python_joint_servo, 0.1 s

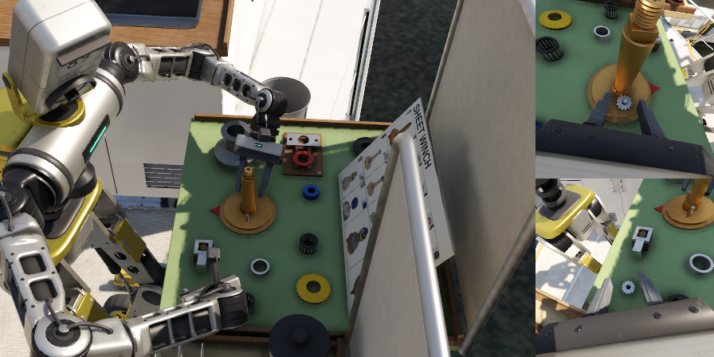R joints 95 51 -111 97 -42 75 -100, 362 -147 57, -47 53 -71, 75 67 0, 45. L joints 32 55 -35 111 -79 76 -57, 386 156 38, -4 -71 -71, -100 6 0, 45. Torso joints 404. Base. Camera 637 -815 1184, -14 66 -74, 97 25 3
right.servo_j([1.663, 0.882, -1.937, 1.695, -0.729, 1.311, -1.738])
right.gripper.move(0.045)
left.servo_j([0.558, 0.966, -0.604, 1.932, -1.383, 1.331, -0.987])
left.gripper.move(0.045)
torso.move(0.404)
base.move(0.000, 0.000, 0.000)

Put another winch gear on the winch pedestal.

right.servo_j([1.615, 0.871, -1.942, 1.675, -0.750, 1.282, -1.769])
left.servo_j([0.582, 1.001, -0.571, 1.934, -1.331, 1.367, -0.987])
